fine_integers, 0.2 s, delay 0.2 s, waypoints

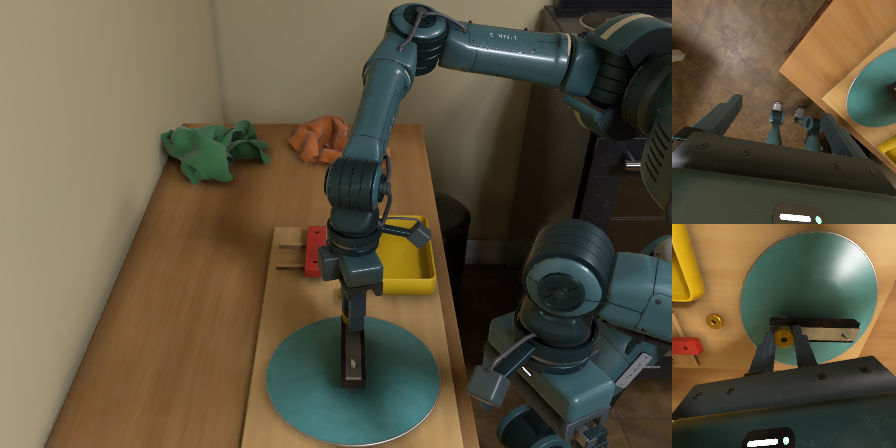R 525 -167 87, 1 0 -100, 21 98 0, 25. L 514 174 193, 0 0 -100, 0 -100 0, 110. Base. Camera 874 496 752, -36 -74 -57, -90 44 -1
52527,-16739,8678,3277,31171,12,2514,51363,17413,19290,31413,12,-6,11000,0,0,0

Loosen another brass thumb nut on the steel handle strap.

52523,-16641,8670,-4631,31006,-25,1527,51365,17430,19283,31412,11,-5,11000,-18,-14,-1
